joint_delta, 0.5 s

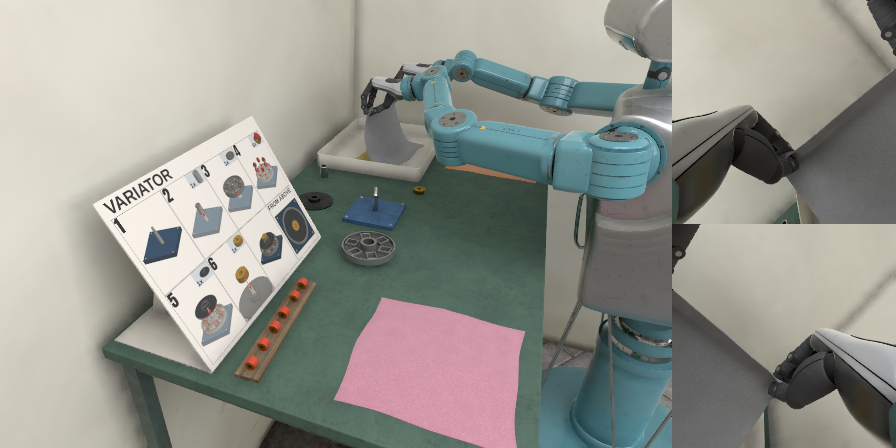R joints 92 21 -57 58 37 -38 27, 842 -159 167, 56 13 -82, 80 17 57, 0, tips 16 32 123, 22 45 124, 5 46 125. L joints 98 1 -73 58 7 -71 72, 798 37 168, 56 12 -82, -80 -18 -58, 0, tips 16 -34 123, 20 -46 124, 4 -43 124. Torso joints 159. Base. Camera -37 1072 565, 59 -63 -50, -73 -68 0

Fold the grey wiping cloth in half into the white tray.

R473468505432462589503500t501512496i498491496m500495497 L472484479440440562544500t501488496i500510496m500502498
